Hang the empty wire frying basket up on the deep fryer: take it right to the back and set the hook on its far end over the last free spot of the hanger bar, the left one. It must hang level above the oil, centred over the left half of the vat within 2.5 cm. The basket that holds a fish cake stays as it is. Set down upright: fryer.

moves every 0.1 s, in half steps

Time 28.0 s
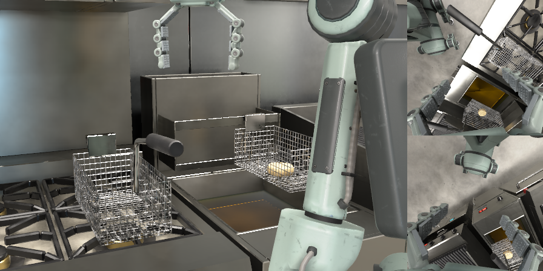C512 R601530430500600500407500537116e644497362 L498514451500600500407500537116e544494392

L500500500500500500460
L487502505503506506460
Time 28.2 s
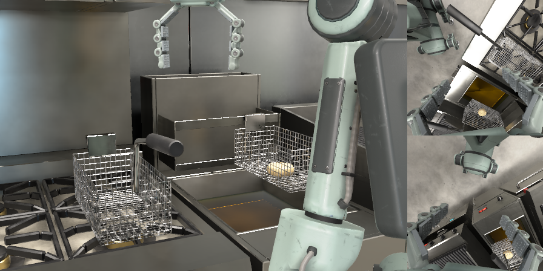C512 R602530430500600500407500537116e644497362 L498514452499600501408499538116e544494392

L467506511507516515460
L440508517510528519500e507504509
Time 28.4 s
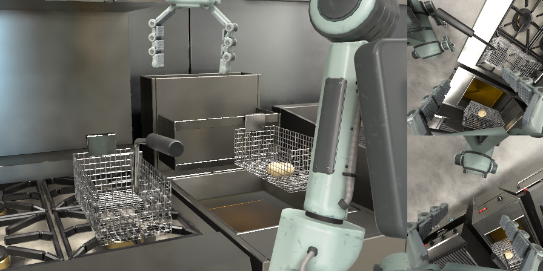C512 R602530430500600500407500537116e644497362 L495515453495600503410494543116e544494392

L416506520510538523500e506508525
L402508519508548523500e491508531
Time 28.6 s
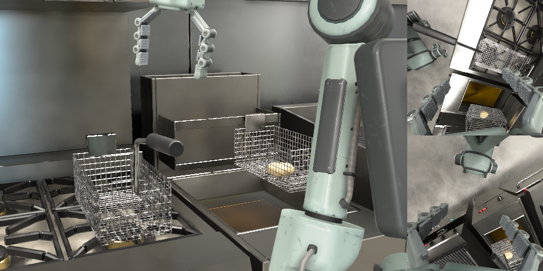C512 R602530430500600500407500537116e644497362 L483516455486599509421483559116e544494394

L394512514502554518500e473506534
L397526506497554508460e456506538
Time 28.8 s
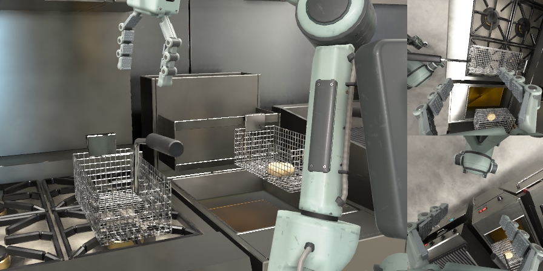C512 R602530430500600500407500537116e644497362 L474517456483598512432480571105e541495398

L404544499494552497460e442506537
L420566493495546487460e439508532
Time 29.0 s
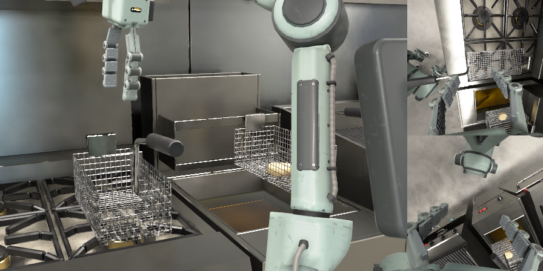C512 R601530430500600500407500537116e644497362 L461523456489599513451483586076e534496402

L443584487496536478463e438508522
L467596485497526470500e442506515
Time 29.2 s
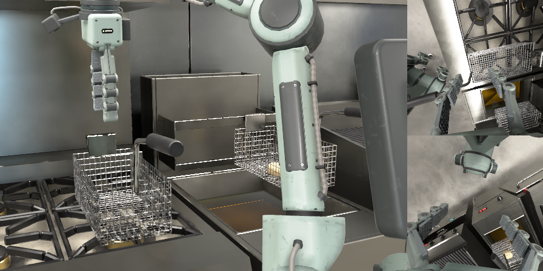C512 R602530430500600500407500537116e644497362 L456531455497599512459488590064e527497405

L491604489497516466500e456510520
L509600495501506464500e466512519
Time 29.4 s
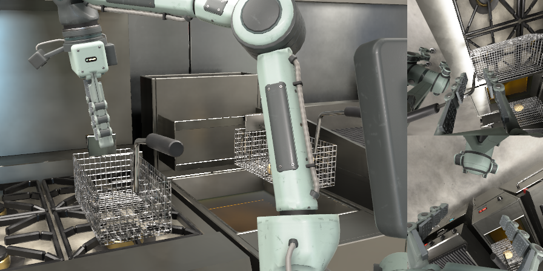C512 R601530430500600500407500537116e644497362 L455545454515598511465495593040e521498407

L520590500503498466500e469508509
L522572502503496472500
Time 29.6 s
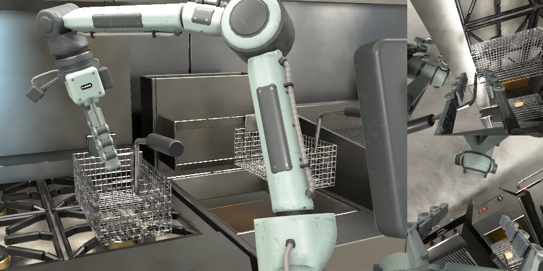C512 R601530430500600500407500537116e644497362 L457553454525596512464498593040e518499408

L518552504504496478500
L512530505503496488500
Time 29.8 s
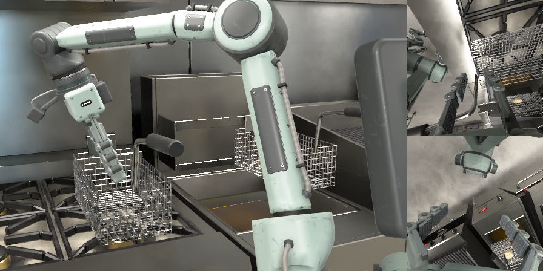C512 R601530430500600500407500537116e644497362 L459560454534593515462500592040e516499409

hold
hold
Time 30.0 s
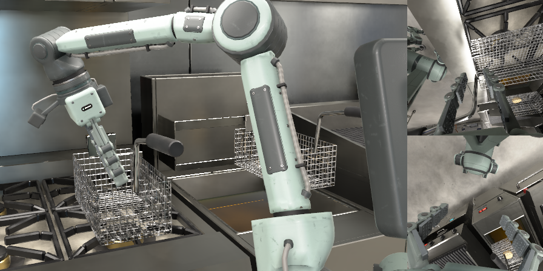C512 R601530430500600500407500537116e644497362 L460561454534593515461500592040e515499409

hold
L500502500
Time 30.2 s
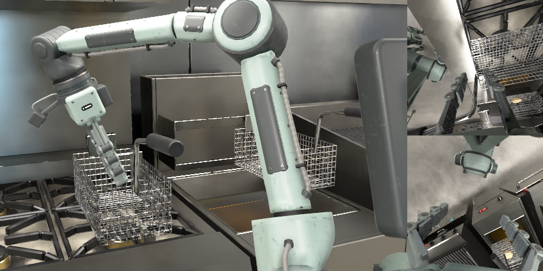C512 R601530430500600500407500537116e644497362 L460560454534593515461500592040e515499409

L504516500e507506515
L508534503e515512530
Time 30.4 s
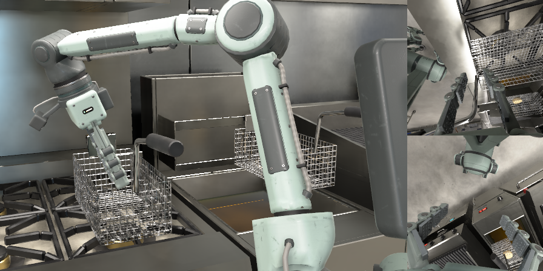C512 R602530430500600500407500537116e644497362 L460563454534593515461500592040e516500410

L510548505e516512528
L510556503
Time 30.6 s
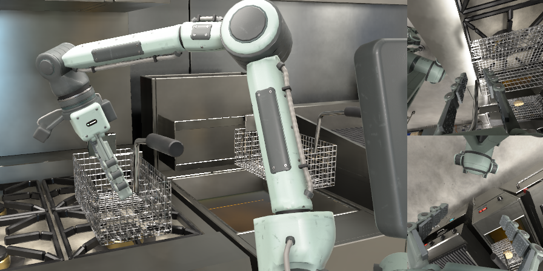C512 R601530430500600500407500537116e644497362 L461569455534593515461500592040e518501413

L510556503
L510552503
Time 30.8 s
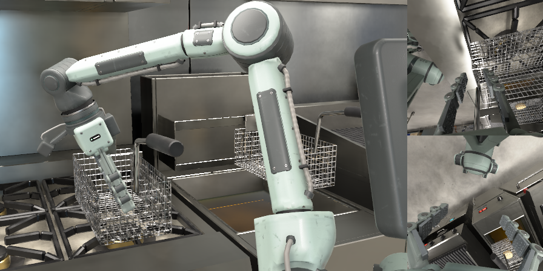C512 R601530430500600500407500537116e644497362 L463575455534593515461500592040e519502415

L508540503
L506528503
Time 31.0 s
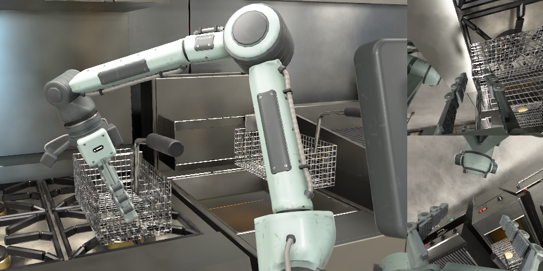C512 R601530430500600500407500537116e644497362 L463578456534593515461500592040e519503416

hold
L502504500
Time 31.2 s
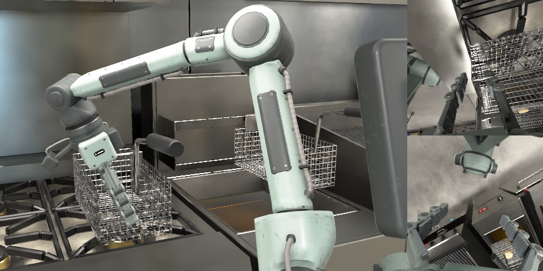C512 R601530430500600500407500537116e644497362 L464580456534593515461500592040e520503417

hold
L500500500500500500460
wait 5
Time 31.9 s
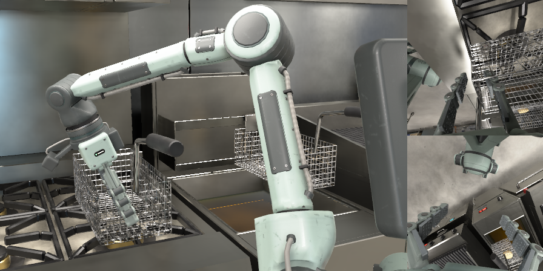C512 R601530430500600500407500537116e644497362 L464580456534593515461500592040e520503417

hold
hold
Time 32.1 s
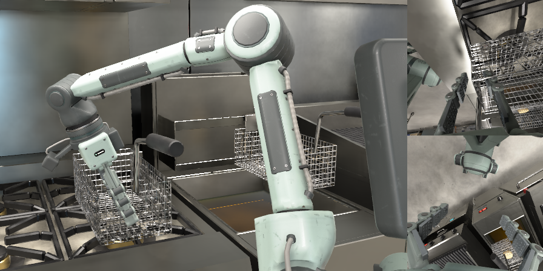C512 R601530430500600500407500537116e644497362 L464580456534593515461500592038e520503417

hold
hold
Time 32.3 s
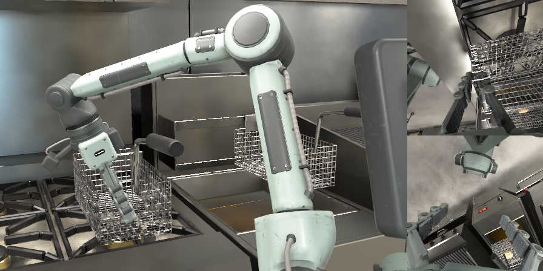C512 R601530430500600500407500537116e644497362 L464580456534593515461500592008e520503417

hold
hold
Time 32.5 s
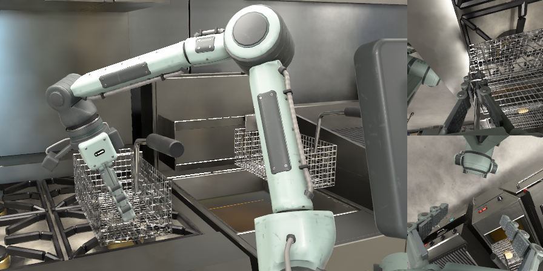C512 R601530430500600500407500537116e644497362 L464580456534593515461500592004e520503417

hold
hold
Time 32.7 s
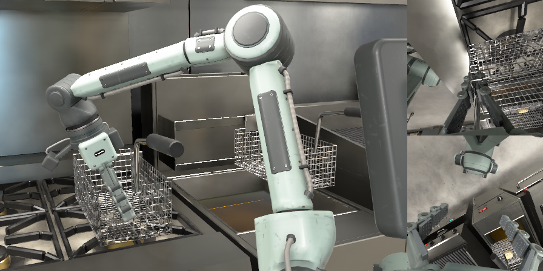C512 R601530430500600500407500537116e644497362 L464580456534593515461500592003e520503417

L500492498
L500482498502500500500
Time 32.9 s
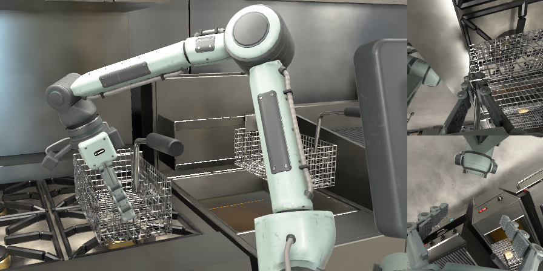C512 R601530430500600500407500537116e644497362 L463580456534593515461500592003e520503417

L500466500504500500500
L500454500e502488480
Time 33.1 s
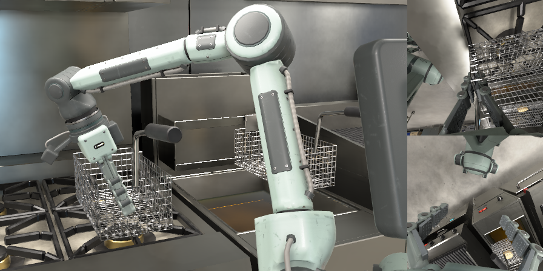C512 R601530430500600500407500537116e644497362 L464577455535593514461501592004e520503417

L500450502508500503500e504484474
L500448500
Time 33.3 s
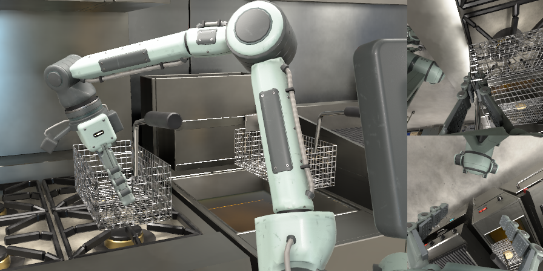C512 R601530430500600500407500537116e644497362 L464571456534593514461501592004e520502415

L500460500
hold
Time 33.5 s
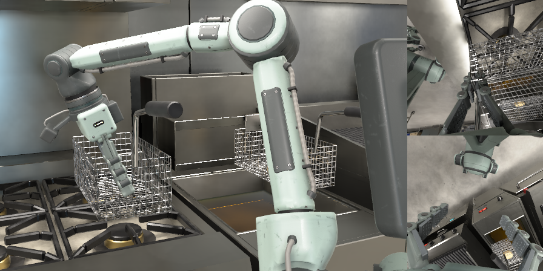C512 R601530430500600500407500537116e644497362 L464568456534593514461500592004e521501414

hold
hold
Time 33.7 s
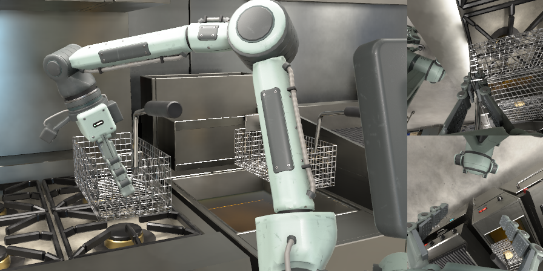C512 R601530430500600500407500537116e644497362 L464568456534593514461500592004e521501414

L500494500508500501500
L498494500510500503500
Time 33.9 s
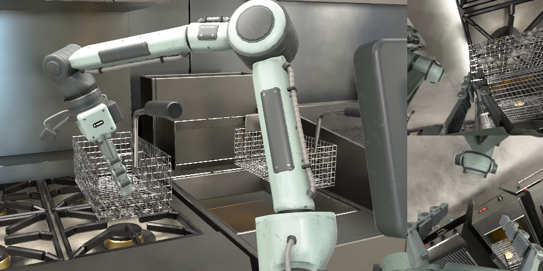C512 R601530430500600500407500537116e644497362 L464568456534593515461499592004e521501414

hold
L500494500508500501500
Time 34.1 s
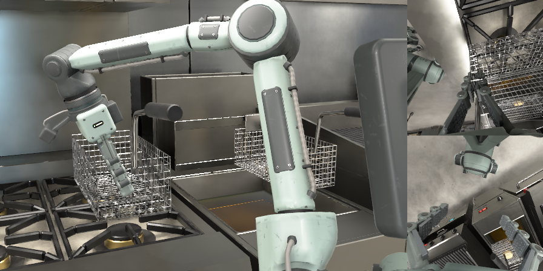C512 R601530430500600500407500537116e644497362 L463568456533593516461498592004e521501413

hold
L508494505510500503500
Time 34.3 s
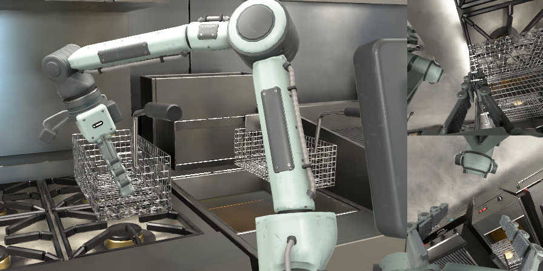C512 R601530430500600500407500537116e644497362 L464568456534593517461498592004e521501413

L519492514512500505500
L536490527516502505500
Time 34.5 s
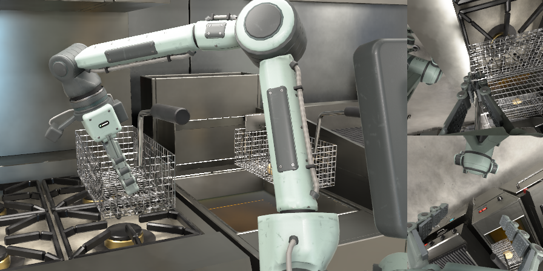C512 R601530430500600500407500537116e644497362 L466567458532593520461494592004e523500413

L551488539520502506500
L566486548520500506500e559496487
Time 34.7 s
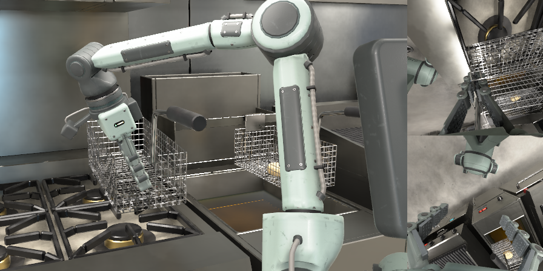C512 R601530430500600500407500537116e644497362 L473567463530592525461488591004e529500412

L579486558518500506500e565500492
L584488564e562506498
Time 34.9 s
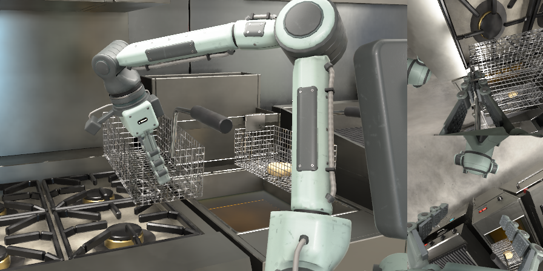C512 R601530430500600500407500537116e644497362 L482566470529591528461484591004e537500412

L586488566508502503500e556510503
L586488566508500501500e552512505
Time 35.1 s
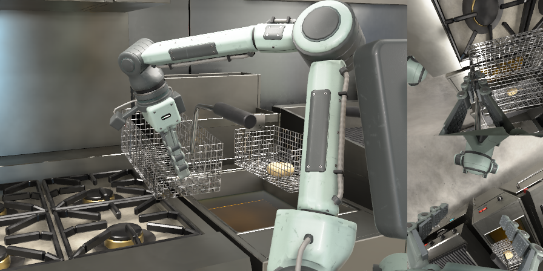C512 R601530430500600500407500537116e644497362 L489565475528592528461484591004e543502413

L588488564e550514505
L587490562e546516506
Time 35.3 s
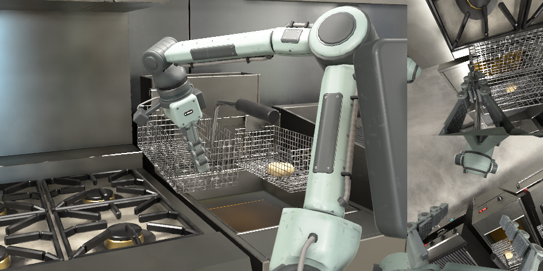C512 R601530430500600500407500537116e644497362 L502565485529592528461484591004e549504414

L586492564e541518508
L586492564502500498500e531520515
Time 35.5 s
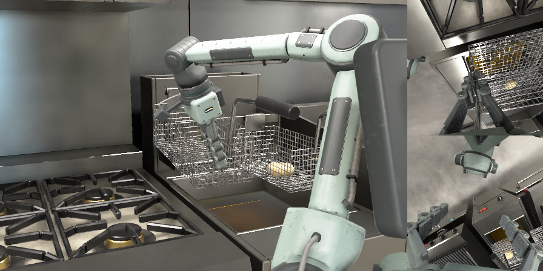C512 R601530430500600500407500537116e644497362 L511565492529592528461485591004e554506415

L586494564494500495500e516524528
L579494558491502493500e498522538
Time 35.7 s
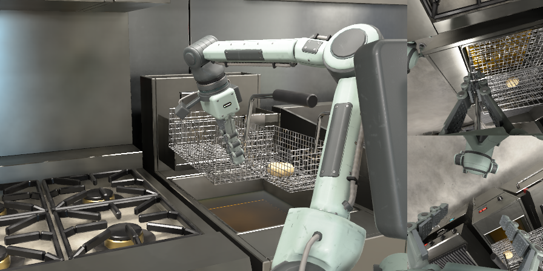C512 R601530430500600500407500537116e644497362 L521565499531593521461492592004e556510419

L564496546489502491500e489520537
L545494534491500491500e483516533
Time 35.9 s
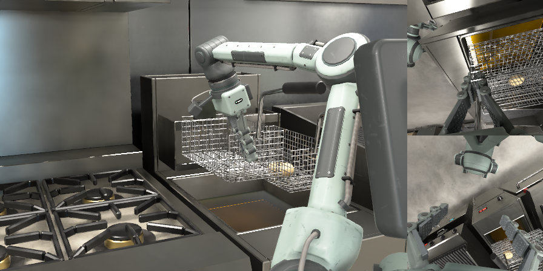C512 R601530430500600500407500537116e644497362 L527565503534593515461499592004e555513424

L528494523497498494500e486510523
L515492511502498496500e493502511
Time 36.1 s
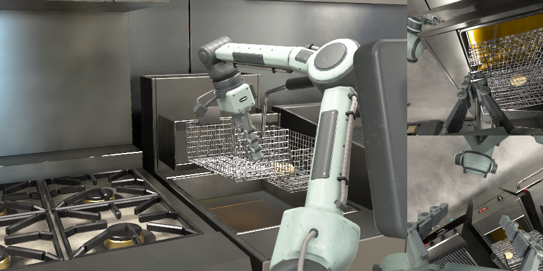C512 R601530430500600500407500537116e644497362 L530565506536593510461505592004e553515427

Le496500502
L500494500506500501500
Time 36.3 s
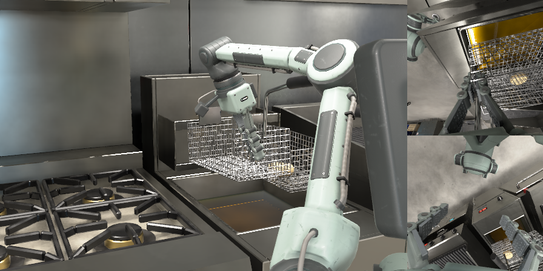C512 R601530430500600500407500537116e644497362 L531565506537592510461506592004e553515428

hold
hold
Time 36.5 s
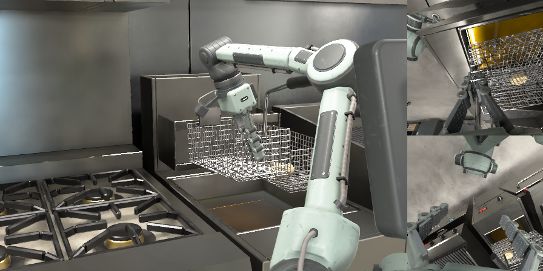C512 R601530430500600500407500537116e644497362 L531565506537592510461506592004e553515428

L491490513506500503500
L483488527504500504500
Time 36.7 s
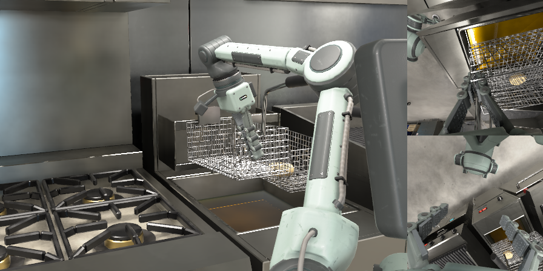C512 R602530430500600500407500537116e644497362 L531564507537592510461506592004e552516429

L483492531
L487498527
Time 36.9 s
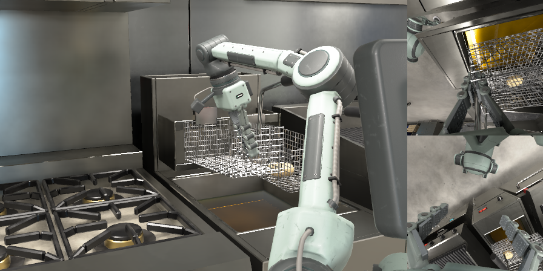C512 R601530430500600500407500537116e644497362 L529564511536593508461507592004e548518432

L492502519
L495510512
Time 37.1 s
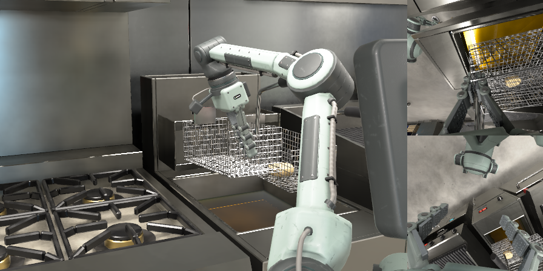C512 R601530430500600500407500537116e644497362 L528565513536593509461507592004e546519434

L498516504
L500518500
